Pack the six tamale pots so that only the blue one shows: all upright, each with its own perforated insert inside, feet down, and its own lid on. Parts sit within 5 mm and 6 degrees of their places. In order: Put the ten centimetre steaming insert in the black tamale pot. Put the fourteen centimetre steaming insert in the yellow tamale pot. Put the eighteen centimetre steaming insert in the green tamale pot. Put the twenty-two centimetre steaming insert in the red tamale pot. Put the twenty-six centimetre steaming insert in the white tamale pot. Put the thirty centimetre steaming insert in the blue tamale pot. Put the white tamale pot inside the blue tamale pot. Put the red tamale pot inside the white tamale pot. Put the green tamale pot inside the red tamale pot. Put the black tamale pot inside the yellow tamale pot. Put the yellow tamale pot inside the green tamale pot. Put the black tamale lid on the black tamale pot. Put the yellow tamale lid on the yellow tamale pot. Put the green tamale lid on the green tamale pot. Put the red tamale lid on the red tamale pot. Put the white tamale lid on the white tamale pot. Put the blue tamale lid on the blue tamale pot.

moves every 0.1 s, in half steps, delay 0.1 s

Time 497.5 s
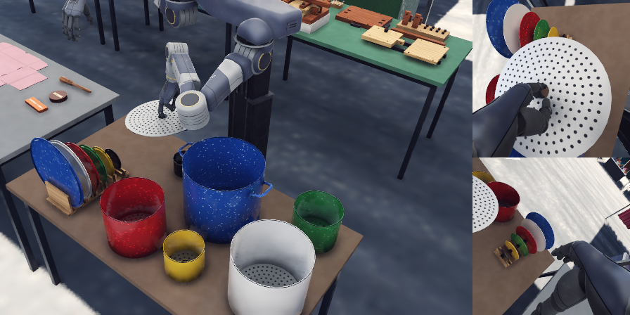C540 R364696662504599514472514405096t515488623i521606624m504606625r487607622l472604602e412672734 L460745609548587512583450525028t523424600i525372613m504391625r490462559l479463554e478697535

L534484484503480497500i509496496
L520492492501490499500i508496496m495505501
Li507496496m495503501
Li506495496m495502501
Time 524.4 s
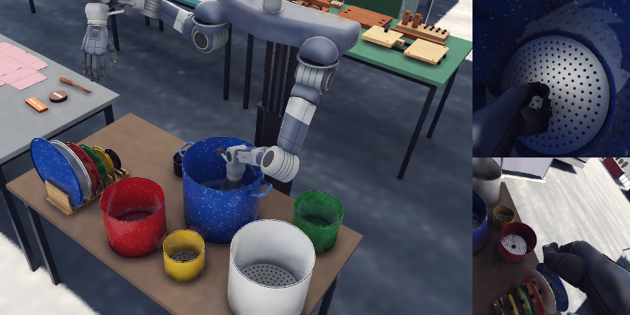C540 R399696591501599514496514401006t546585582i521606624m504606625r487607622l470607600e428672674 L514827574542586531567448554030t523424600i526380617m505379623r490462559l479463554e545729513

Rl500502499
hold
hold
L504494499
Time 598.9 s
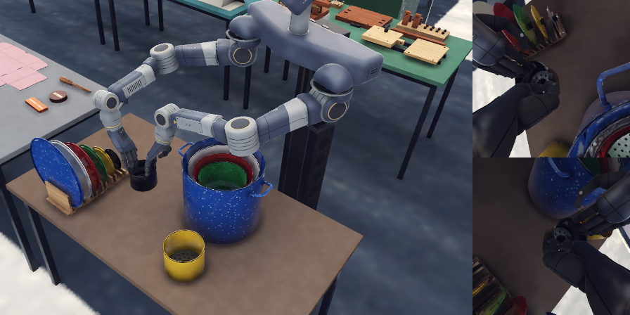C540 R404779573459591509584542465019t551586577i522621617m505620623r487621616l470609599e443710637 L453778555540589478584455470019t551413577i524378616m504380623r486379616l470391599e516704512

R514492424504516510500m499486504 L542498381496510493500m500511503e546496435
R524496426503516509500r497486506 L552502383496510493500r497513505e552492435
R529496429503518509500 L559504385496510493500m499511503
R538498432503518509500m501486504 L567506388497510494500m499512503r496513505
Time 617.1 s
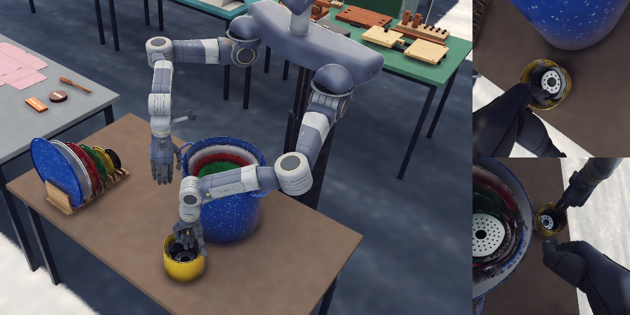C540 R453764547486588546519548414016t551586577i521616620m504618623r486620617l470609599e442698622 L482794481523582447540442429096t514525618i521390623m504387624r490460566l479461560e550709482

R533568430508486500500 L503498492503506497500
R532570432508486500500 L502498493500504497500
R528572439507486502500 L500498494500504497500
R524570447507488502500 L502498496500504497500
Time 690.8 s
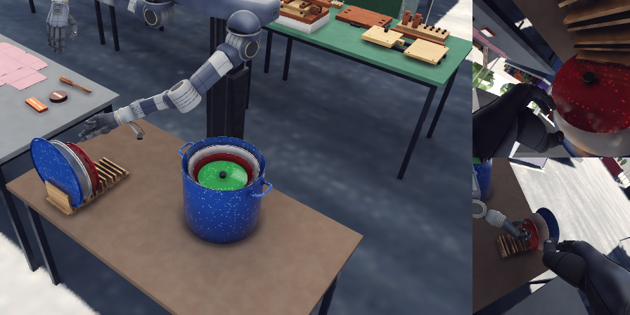C540 R345710667500599514497514401019t551587576i521620617m504623622r487624615l470609599e371692747 L367780603440498420570450449038t515479625i524426625m506426625r490460566l479461560e466721592

hold
hold
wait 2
L503498497
hold
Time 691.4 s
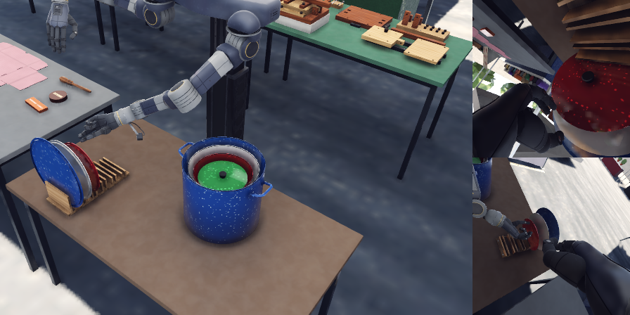C540 R345710667500599514497514401019t551587576i521620617m504623622r487624615l470609599e371692747 L368780603440497420570450449038t515479625i524426625m506426625r490460566l479461560e466721592

L503498497
hold
hold
hold
R503502500 L503500500
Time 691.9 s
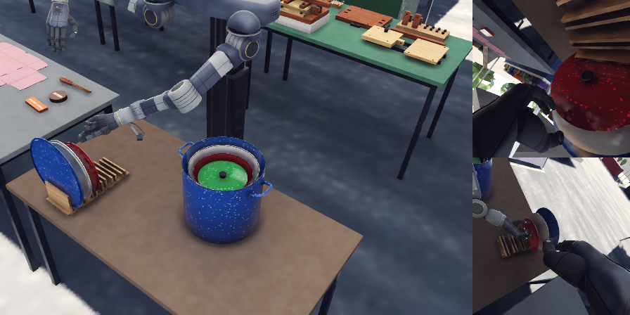C540 R345710667500599514497514401019t551587576i521620617m504623622r487624615l470609599e371692747 L368780602440497420570450449038t515479625i524426625m506426625r490460566l479461560e466721592

R503512500e499514499 L503512500e497512503
R504526502e499530499 L503528500e497528503
R504540502e499542499 L501540501e499542501
R503548500e499548499 L501548501e498548504
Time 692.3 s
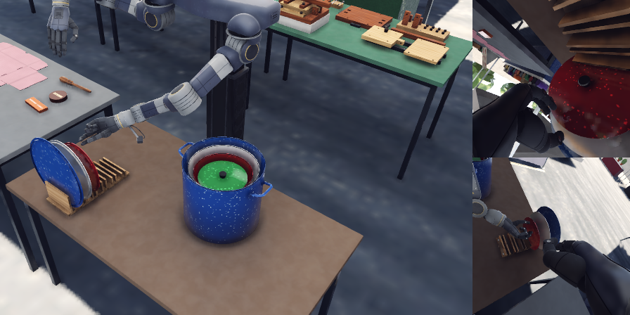C540 R345715667500599514497514401019t551587576i521620617m504623622r487624615l470609599e371696747 L368785602440498420570450449038t515480625i524426625m506426625r490460566l479461560e466724592

R503550500e499550499 L503550500e498550504
R504544499e499546499 L504544502e500546503
R506538500e499540499 L504538502e500540500
R504538502e499540499 L503538500e499540501
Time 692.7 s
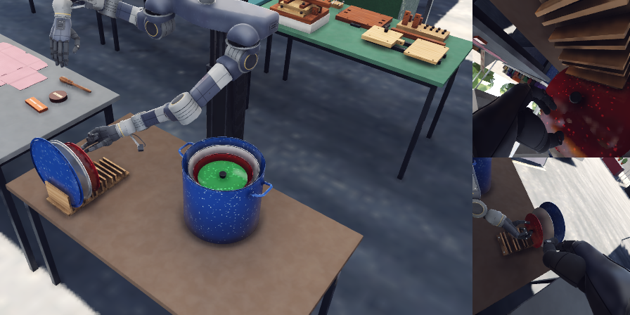C540 R345725667501599514497514401019t551587576i521620617m504623622r487624615l470609599e371706747 L368795602440498420570450449038t515480625i524426625m506426625r490460566l479461560e466735593

R504538502e499540499 L503538500e499540501
R503538500e499540499 L503536500e499540501
R503536500e499538499 L503536500e500540500
R503536500e499540499 L503538500e499540501
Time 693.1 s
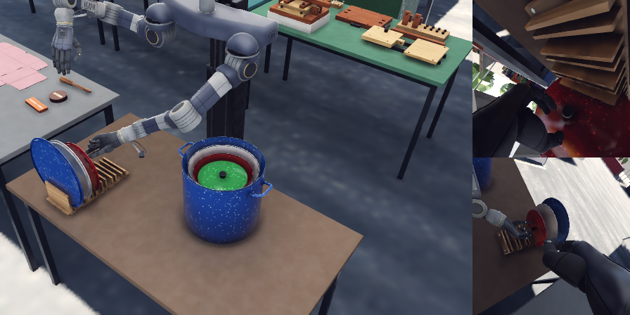C540 R345734667500599514497514401019t551587576i521620617m504623622r487624615l470609599e371715747 L368804602440497420570450449038t515480625i524426625m506426625r490460566l479461560e466743593

R503532500e497536497 L503532500e499536499
R503520500e497526497 L503518500e499526496
hold
hold
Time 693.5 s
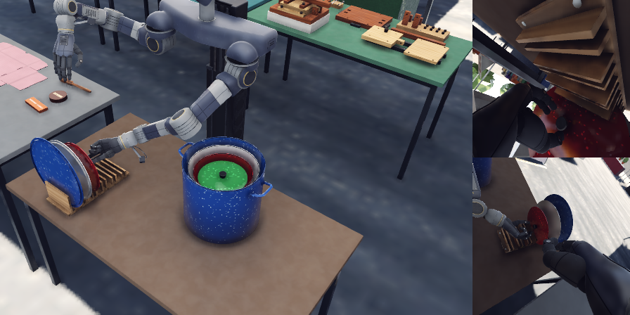C540 R345740667501599514497514401019t551587576i521620617m504623622r487624615l470609599e371722747 L368810602440497420570450449038t515480625i524426625m506426625r490460566l479461560e466751592

hold
R504500502
hold
L499500499
L492500491501500499500
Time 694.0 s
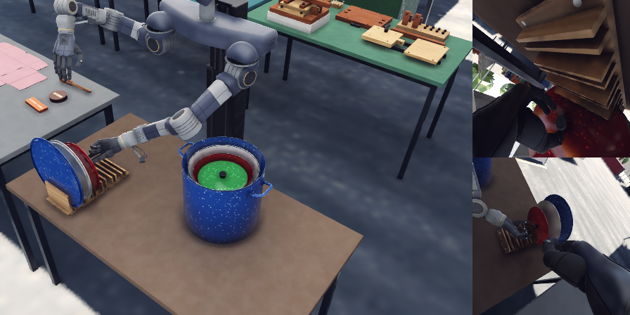C540 R345740667500599514497514401019t551587576i521620617m504623622r487624615l470609599e371722747 L368810602440497420570450449038t515480625i524426625m506426625r490460566l479461560e466751592

L488500484
L488498481501500499500
L488498481
L488498481
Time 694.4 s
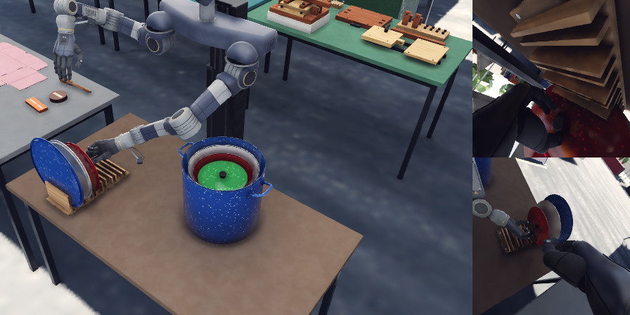C540 R345740667500599514497514401019t551587576i521620617m504623622r487624615l470609599e371722747 L365810599440499420570450449038t515480625i524426625m506426625r490460566l479461560e466750592

L491498484
L496498493
hold
hold
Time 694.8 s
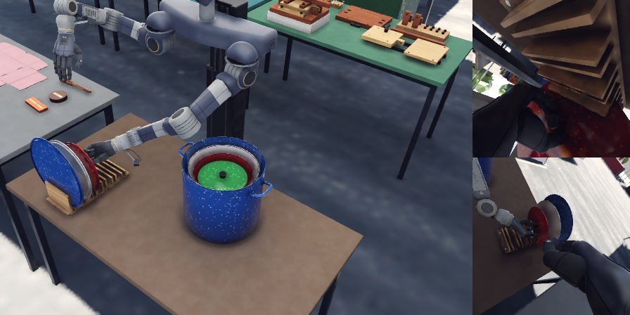C540 R345740667500599514497514401019t551587576i521620617m504623622r487624615l470609599e371722747 L363810596440499420570450449038t515480625i524426625m506426625r490460566l479461560e466750592

hold
hold
hold
L503500503
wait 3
L503496497t500494500i500504500m500505500
hold
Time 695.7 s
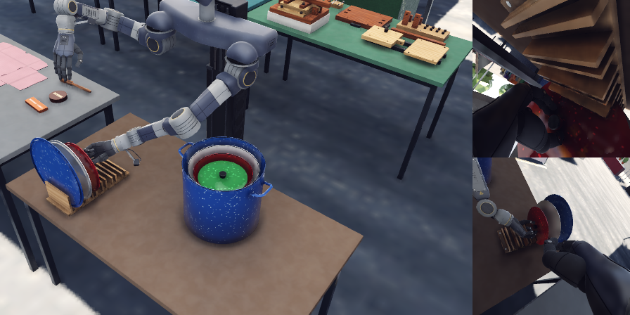C540 R345740667500599514497514401019t551587576i521620617m504623622r487624615l470609599e371722747 L363810596440499420570450449038t515480625i524426625m506426625r490460566l479461560e465750592

L503496497t500494500i500504500m500505500
Lt500495500i500504500m500505500
Lt500495500i500504500m500505500
Lt499495500i500504500m500505500
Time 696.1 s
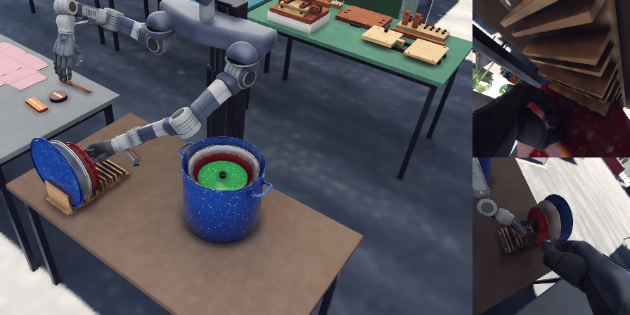C540 R345740667500599514497514401019t551587576i521620617m504623622r487624615l470609599e371722747 L363810596440499420570450449026t516473625i524431625m506433625r490460566l479461560e466750592

Lt499500500i500504500m500499500
Li500504500
Lt500494498i500501500m500503499
Lt501486496i499503499m500507498r500500498l500500498
Lt501487497r500500497l501500497
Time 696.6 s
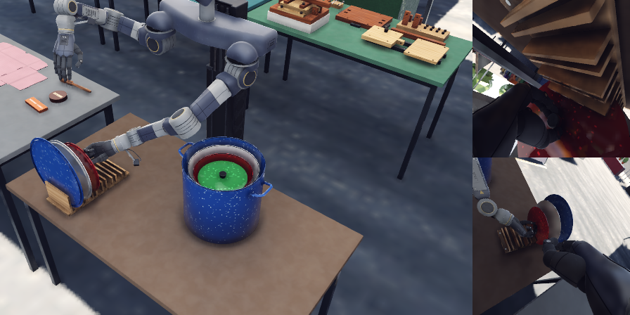C540 R345740667500599514497514401019t551587576i521620617m504623622r487624615l470609599e371722747 L363810596440499420570450449022t515471625i524435626m506434625r490460566l479461560e466750592

Lt501487497i499505499m500506498
L501494501m500507498r500500497l501499497
L501486501t501487496i499506498r500500497
L503474500r500500497l500500498
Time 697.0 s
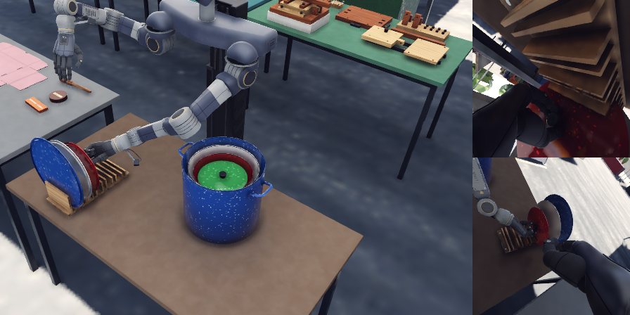C540 R345740667500599514497514401019t551587576i521620617m504623622r487624615l470609599e371722747 L363809596440499420570450449019t516469625i524434626m506435625r490460563l479460556e466750592

L503466500t500486496i499507498m500509497r500500497l500500498
L504462502t500484495i499509497l500500498
L504462502m499510496r500499497l500499498e499476490
L503462500l500499498e497474491
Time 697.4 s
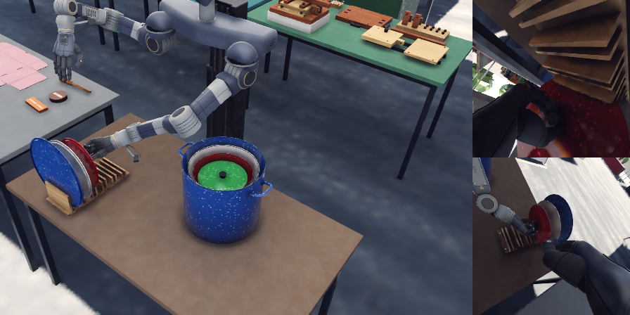C540 R345740667501599514497514401019t551587576i521620617m504623622r487624615l470609599e371722747 L363803596440499420570450448019t516469624i524434625m507435626r490460559l479460554e466746589

L501466501e497478494
L501478501m500509497r499499499l500499499e497486497
hold
hold
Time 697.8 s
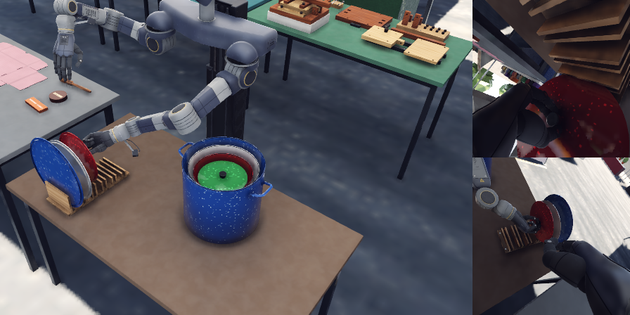C540 R345740667500599514497514401019t551587576i521620617m504623622r487624615l470609599e371722747 L363797596440499420570450449018t516469624i524435625m506436625r490459557l478459552e466742588

Lt499484495r500499499
L504494502
L504476502
L507454502501498499500
L525440507510496496500
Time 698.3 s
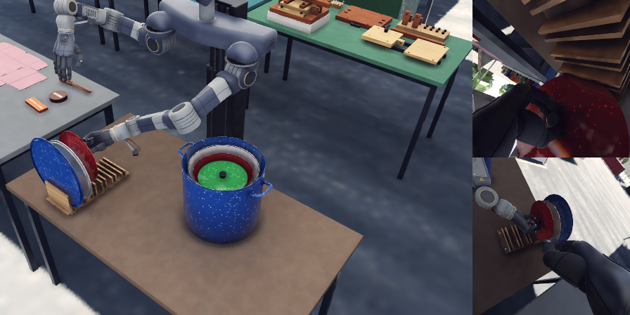C540 R345740667501599514497514401019t551587576i521620617m504623622r487624615l470609599e371722747 L363795596440499420570450449018t516468624i524435625m506435625r490458556l478458551e466740587

L549436512523494492500e524442467
L573436517534490487500
L590438520542488483500
L598442517544488483500
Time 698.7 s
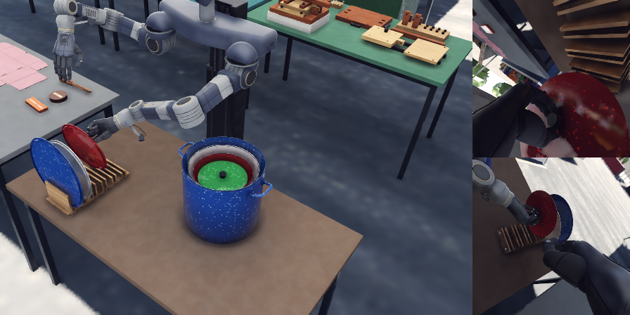C540 R345740667501599514497514401019t551587576i521620617m504623622r487624615l470609599e371722747 L372783598444516418569454444018t515468624i524435625m506435626r490458556l478458551e472729580

L603446513546486482500
L604452512546486482500e578442466
L606454508543486482500
L605456501543486482500
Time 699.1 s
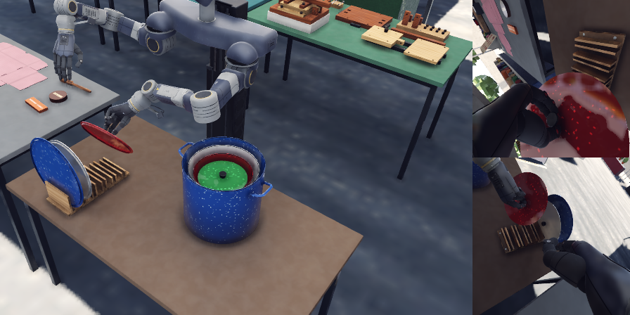C540 R345740667501599514497514401019t551587576i521620617m504623622r487624615l470609599e371722747 L394773602456549425569465436018t515468624i524435625m506435626r490458556l478458551e488716571

L606458496543488482500
L606462491542488483500
L608464487540488484500e623484497
L607466482539488486500e629496506
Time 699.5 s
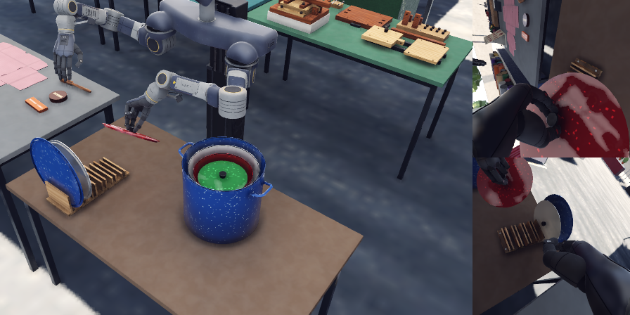C540 R345740667501599514497514401019t551587576i521620617m504623622r487624615l470609599e371722747 L418765602470575441571476433018t515468624i524435625m506435626r490458556l478458551e511709567

L605466478537488484500
L604470471536488486500t502484495m500510496r500499500
L604474465533490488500
L605476462530492488500e606538540
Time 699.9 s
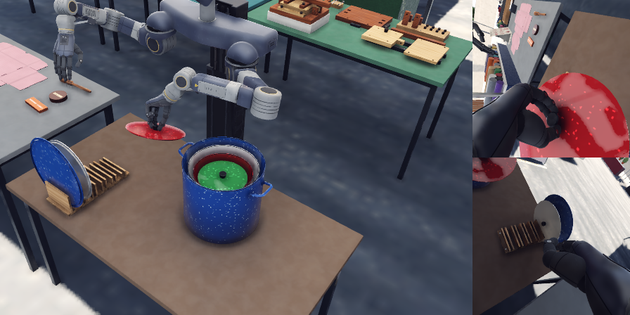C540 R345740667501599514497514401019t551587576i521620617m504623622r487624615l470609599e371722747 L441759598484591463574486434018t515468624i524435625m506435626r490458556l478458551e539711570

L603478458529492490500e593534547
L601482452526492490500e580534548
L601486447523492489500e566530547
L600492442522494491500e558524544
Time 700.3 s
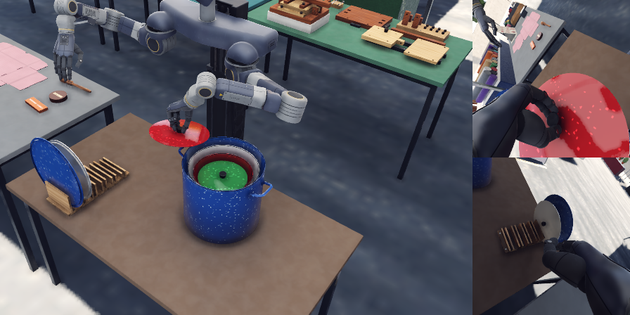C540 R345740667500599514497514401019t551587576i521620617m504623622r487624615l470609599e371722747 L463755590492598482577494436018t515469624i524435625m506435625r490457556l478458551e560720580

L597496440519494494500e549522544
L594504437516494493500e537520537
L591512434511496495500e529516531
L586526434509498495500e518516522
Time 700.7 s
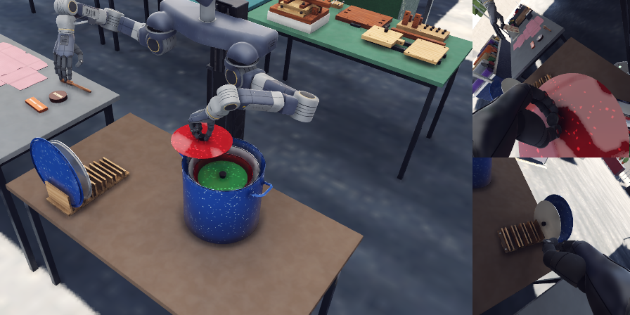C540 R345740667500599514497514401019t551587576i521620617m504623622r487624615l470609599e370722747 L484755577498600495579499439018t515469624i524435625m506435625r490457556l478458551e571725590

L576538437506498497500e515518519
L557556452503498497500
L538566470
L517560486
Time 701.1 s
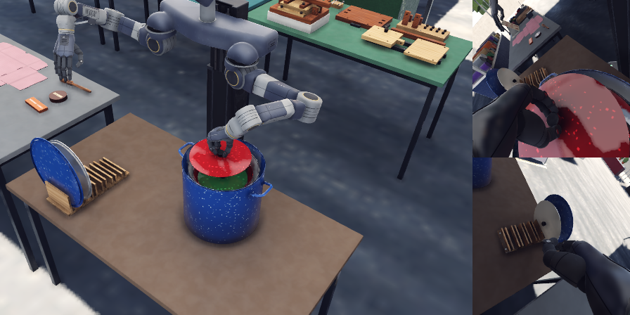C540 R345740667500599514497514401019t551587576i521620617m504623622r487624615l470609599e370723747 L500764565500600500580500440018t515469624i524435625m506435625r490457556l478458551e575730594

L506550497e500522506
L501528501
hold
hold
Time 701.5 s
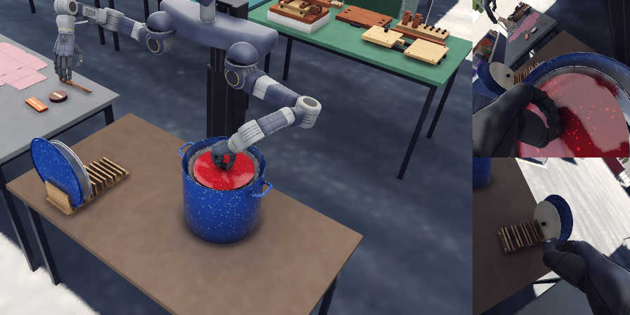C540 R345740666500599514497514401019t551587576i521620617m504623622r487624615l470609599e370722747 L502775563501600500580499440018t515469624i524435625m506435625r490457556l478458551e575735596

hold
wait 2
L499498501
hold
Lt503484495m500511495
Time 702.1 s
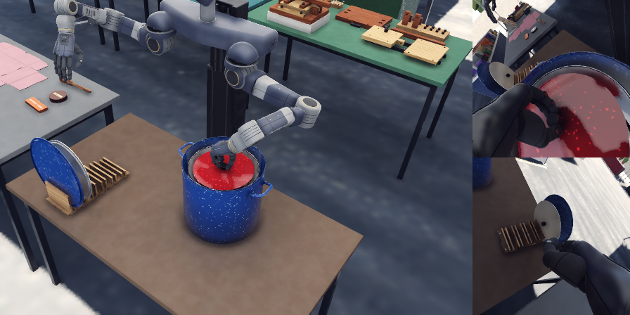C540 R345740667500599514497514401019t551587576i521620617m504623622r487624615l470609599e370722747 L502775563501600500580499440018t515469624i524435625m506435625r490457556l478458551e575735596

hold
hold
L501504501500500503500
L500510503498500507500
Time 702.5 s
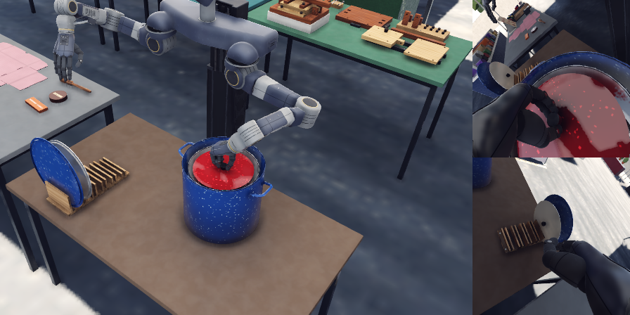C540 R345740667500599514497514401019t551587576i521620617m504623622r487624615l470609599e370722747 L502775563501600500580499440018t516469624i524435625m506436625r490457556l478458551e575735596

L501512504
L503510503
L501508501
L501508501
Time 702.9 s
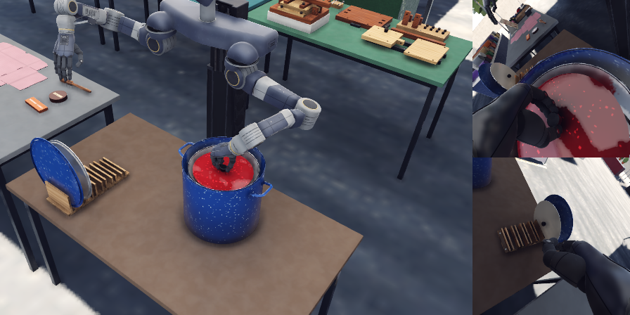C540 R345740667500599514497514401019t551587576i521620617m504623622r487624615l470609599e370722747 L502777563498600499580501440018t516469624i524435625m506436625r490457556l478458551e575738597

hold
Lt500484495
hold
hold
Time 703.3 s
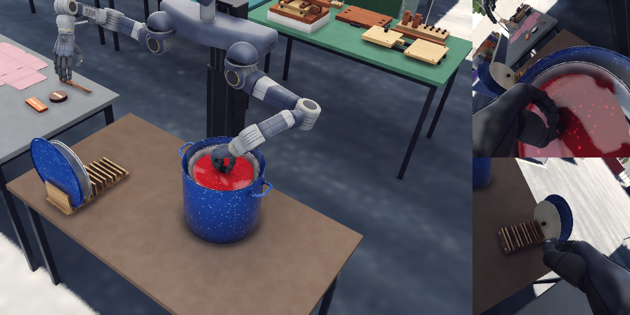C540 R345740667500599514497514401019t551587576i521620617m504623622r487624615l470609599e370722747 L502779563498600499580501440018t516469624i524435625m506436625r490457556l478458551e575739597

Lt500492498i499504499m500505498
Lt501500500i500500501m500501500
L501496501t500501500i500498500m500499500
Lt500502500i500497500m500497500
L501496501t500503500i500496500m500496500
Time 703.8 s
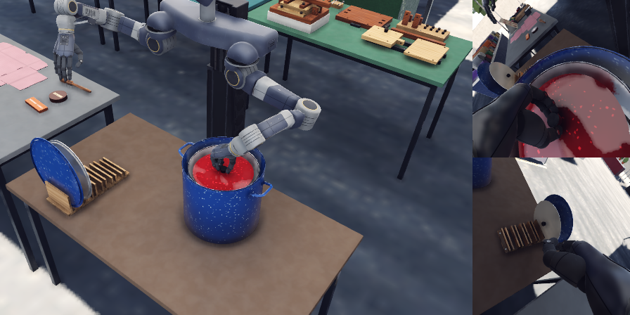C540 R345740667500599514497514401019t551587576i521620617m504623622r487624615l470609599e370722747 L502778563498600499580501440021t516471625i524434625m506435625r490457556l478458551e575739597

L501492501t500509500i500492500m500492500r500501502l500501501
L500474503t499509500i500494500m500494500r500500504l500500503
L497454508t499506500i500497500r500501504l500501504e502472493
L486444526r500503504
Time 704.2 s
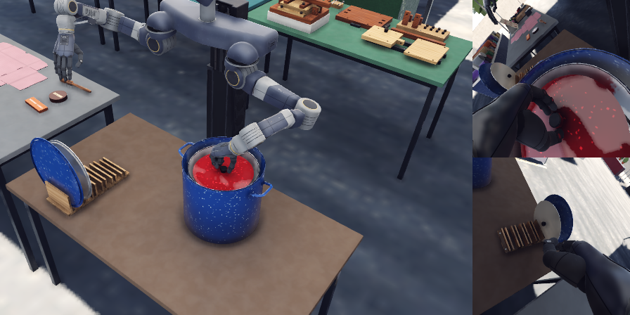C540 R345740667500599514497514401019t551587576i521620617m504623622r487624615l470609599e370722747 L502776563498600499580501440036t516478625i524427625m506427625r490458558l478459553e575738597

L476444547r500503504l501503504
L462456571497500500500r500502504l501502503e504484504
L449468586496502501500r500500502l501501503e507486504
L442480593494502503500r500500502e500490497
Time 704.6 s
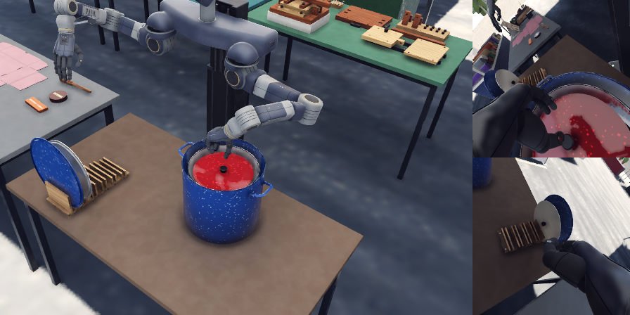C540 R345740667500599514497514401019t551587576i521620617m504623622r487624615l470609599e370722747 L496765572498600498580500440039t515480625i524426625m506426625r490461564l479461557e576732597

L439492593493502504500r500499501e493494490
L433498590491502505500r500499501l500500501e481492477
L429504585490502507500e470486465
L425508581487504507500r500500501e459478451
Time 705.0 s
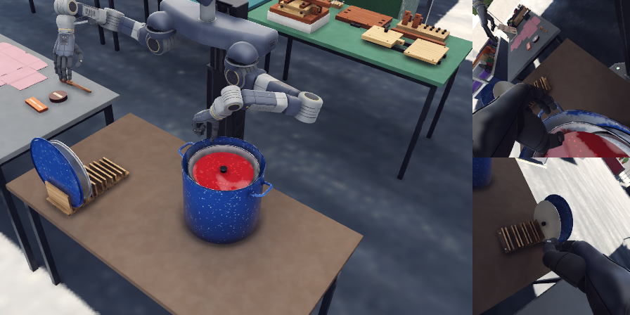C540 R345740667500599514497514401019t551587576i521620617m504623622r487624615l470609599e370722747 L483762592496600492579498439039t515480625i524426625m506426625r490460565l479461559e575730595

Re499500501 L422512578484504507500e440472436
L417518572481504509500e415464426
L411520566480506511500e394452421
L407524559477508511500e365442423
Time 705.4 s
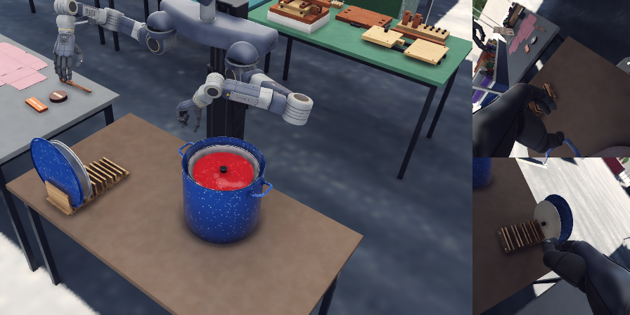C540 R345740667500599514497514401019t551587576i521620617m504623622r487624615l470609599e370722747 L465765608492598480577494437039t515480625i524426625m506426625r490460566l479461560e562723581

L405526551474508513500e339448439
L401528543470508515500e328470453
L398530535468508516500e325488474
L397532522466508516500
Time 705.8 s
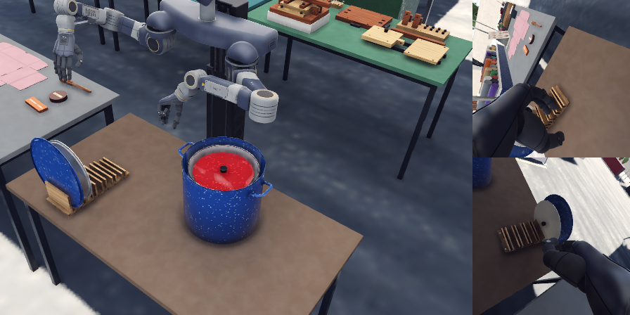C540 R345740667500599514497514401019t551587576i521620617m504623622r487624615l470609599e370722747 L444770619483591463574487434039t515480625i524426625m506426625r490460566l479461560e528712567

L396534512466510516500
L397538501464510517500
L398540491461510517500
L399540482460510516500e405526534
